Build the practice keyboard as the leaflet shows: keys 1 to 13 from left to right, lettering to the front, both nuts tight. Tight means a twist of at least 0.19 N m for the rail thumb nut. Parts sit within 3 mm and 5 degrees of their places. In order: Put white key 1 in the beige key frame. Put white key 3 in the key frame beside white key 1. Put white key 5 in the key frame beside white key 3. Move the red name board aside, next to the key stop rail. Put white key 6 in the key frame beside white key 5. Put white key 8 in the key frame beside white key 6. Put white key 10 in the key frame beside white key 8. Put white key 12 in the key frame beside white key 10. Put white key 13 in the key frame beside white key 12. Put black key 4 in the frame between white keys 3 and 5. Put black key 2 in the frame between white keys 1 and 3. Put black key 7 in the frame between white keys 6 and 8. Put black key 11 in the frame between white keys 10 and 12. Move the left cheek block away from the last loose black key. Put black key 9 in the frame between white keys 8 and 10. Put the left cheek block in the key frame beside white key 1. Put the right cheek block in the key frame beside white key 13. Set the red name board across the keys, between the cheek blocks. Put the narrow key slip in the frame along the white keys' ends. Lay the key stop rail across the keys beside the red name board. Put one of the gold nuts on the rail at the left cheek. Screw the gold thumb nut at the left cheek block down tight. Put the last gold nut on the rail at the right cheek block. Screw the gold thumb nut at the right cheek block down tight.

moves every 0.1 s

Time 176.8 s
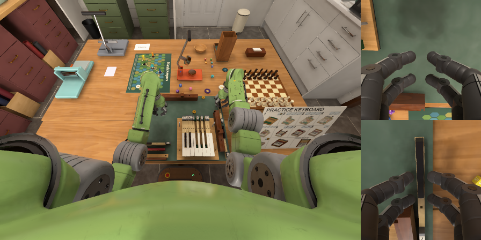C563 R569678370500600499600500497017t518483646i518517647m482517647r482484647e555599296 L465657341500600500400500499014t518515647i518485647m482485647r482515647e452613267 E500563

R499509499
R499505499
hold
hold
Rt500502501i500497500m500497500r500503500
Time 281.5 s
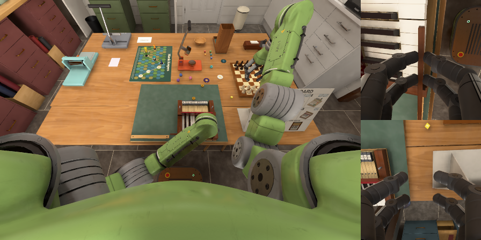C563 R590613368500600500600500500034t518475647i518525647m482525647r482475647e565572298 L522660306499597523500523403002t518509646i518491646m482491646r482509646e457616250 E500563

L543503498505501498500
L532507499504501499500
L518512499503500499500
L508514499
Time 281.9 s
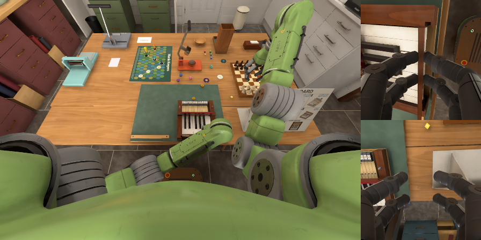C563 R590613368500600500600500500034t518475647i518525647m482525647r482475647e565572298 L534664306499596528500528404002t518509646i518491646m482491646r482509646e466616253 E500563

L501510499
L499504499
hold
hold
hold
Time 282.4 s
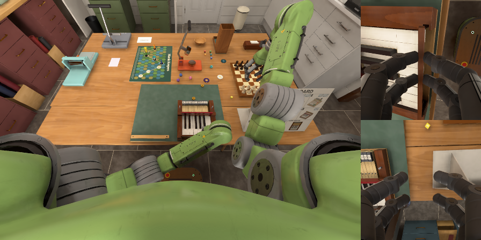C563 R590613368500600500600500500034t518475647i518525647m482525647r482475647e565572298 L534666306500596528500528404002t518509646i518491646m482491646r482509646e466617253 E500563

L499501499500501500500
L499502499
L498503499501501499500
L499503499
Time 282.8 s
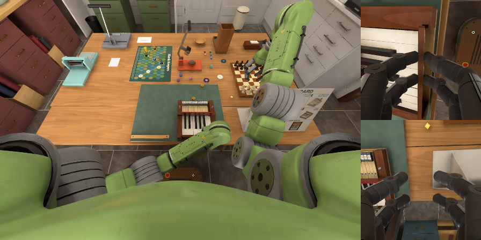C563 R590613368500600500600500500034t518475647i518525647m482525647r482475647e565572298 L534667306501596529499529404002t518509646i518491646m482491646r482509646e466617252 E500563

L499503499
L499502499
L499502499
L500502499
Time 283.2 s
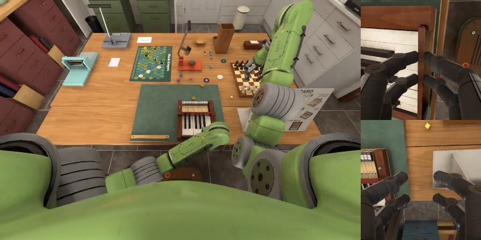C563 R590613368500600500600500500034t518475647i518525647m482525647r482475647e565572298 L534669306501596529499529404002t518509646i518491646m482491646r482509646e465618252 E500563

L501501499
L502501499
L501500498
L500500497
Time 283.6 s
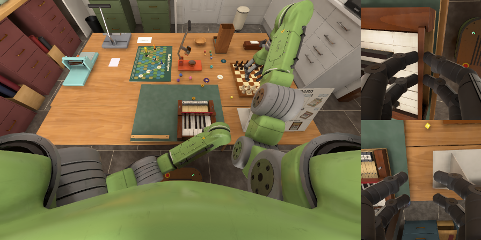C563 R590613368500600500600500500034t518475647i518525647m482525647r482475647e565572298 L535669305501596529499529404002t518509646i518491646m482491646r482509646e466618252 E500563

L499500496498500500500t500484492i500524487r500478489
L499500497496500500500
L499501500491500500500
L499502502486500500500
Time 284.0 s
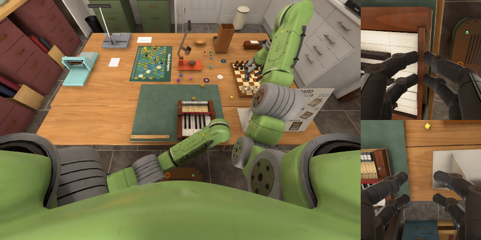C563 R590613368500600500600500500034t518475647i518525647m482525647r482475647e565572298 L535669305501598520499520402002t518509646i518491646m482491646r482509646e467617253 E500563

L499502502487500500500
L499502502490500500500
L499502502492500500500
L499502501493500500500
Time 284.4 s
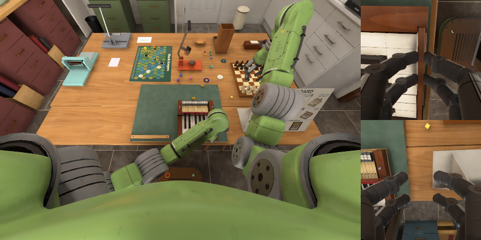C563 R590613368500600500600500500034t518475647i518525647m482525647r482475647e565572298 L535670306501600506499506400002t518509646i518491646m482491646r482509646e470614258 E500563

L499501500496500500500
L499500500
hold
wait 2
L499501499499500500500
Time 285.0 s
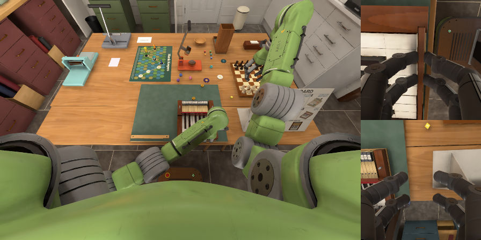C563 R590613368500600500600500500034t518475647i518525647m482525647r482475647e565572298 L535671306501600504499504400002t518509646i518491646m482491646r482509646e471614260 E500563

L499503499498500500500
L499504500498500500500
L499504500498500500500
L499504500498500500500
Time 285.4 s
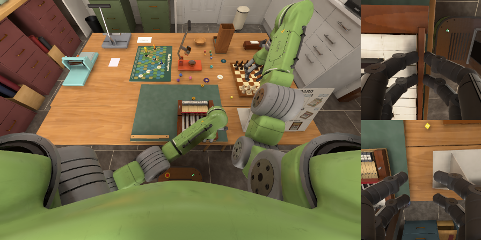C563 R590613368500600500600500500034t518475647i518525647m482525647r482475647e565572298 L535672306500600501499501400002t518509646i518491646m482491646r482509646e472614260 E500563

L498504499
L498504499498500500500
L499504500
hold
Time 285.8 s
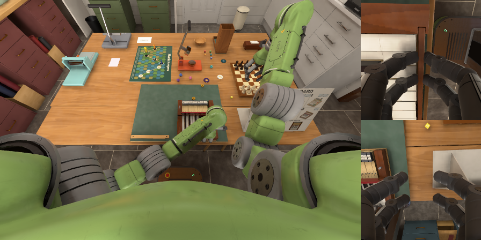C563 R590613368500600500600500500034t518475647i518525647m482525647r482475647e565572298 L535674307500600498499498400002t518509646i518491646m482491646r482509646e472614262 E500563

hold
hold
Lt500492497i500512495m500512495r500488495
Lt500501500i500501500m500501500r500499500
L499500499i500499500m500499500r500501500
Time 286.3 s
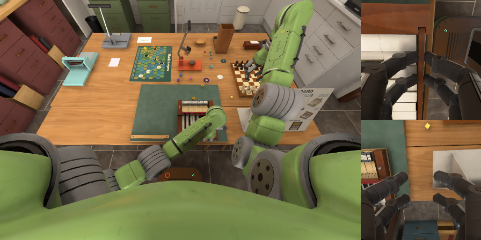C563 R590613368500600500600500500034t518475647i518525647m482525647r482475647e565572298 L535674307500600498499498400003t518510647i518490646m482491646r482510647e472614262 E500563

Lt500501500i500498500m500498500r500501500
Lt500501499i500498499m500498499r500501499
Lt500502499i500497500m500497500r500502499
Lt500502499i500497500m500497500r500502499
